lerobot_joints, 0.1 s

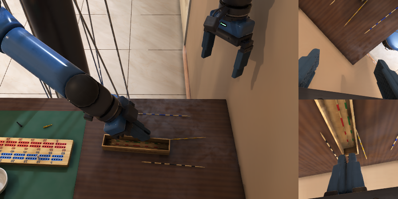R joints -15 -10 87 25 -45 -42, 450 -48 75, 45 43 -78, -69 72 0, 5. L joints -1 7 108 9 -107 90, 495 172 246, 13 -16 -98, -99 7 -14, 94. Torso joints 814. Camera 762 -297 753, -46 40 -79, 65 76 0
{"right_j1.pos": -15.0, "right_j2.pos": -9.8, "right_j3.pos": 87.3, "right_j4.pos": 24.9, "right_j5.pos": -45.1, "right_j6.pos": -41.5, "right_grip.pos": 5, "left_j1.pos": -1.4, "left_j2.pos": 7.2, "left_j3.pos": 108.0, "left_j4.pos": 9.1, "left_j5.pos": -107.4, "left_j6.pos": 89.8, "left_grip.pos": 100, "t1.pos": 814.3}

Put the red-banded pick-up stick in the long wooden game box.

{"right_j1.pos": -9.9, "right_j2.pos": -16.7, "right_j3.pos": 97.8, "right_j4.pos": 26.6, "right_j5.pos": -50.5, "right_j6.pos": -45.5, "right_grip.pos": 48, "left_j1.pos": -1.4, "left_j2.pos": 7.2, "left_j3.pos": 108.1, "left_j4.pos": 9.1, "left_j5.pos": -107.4, "left_j6.pos": 89.8, "left_grip.pos": 100, "t1.pos": 814.4}
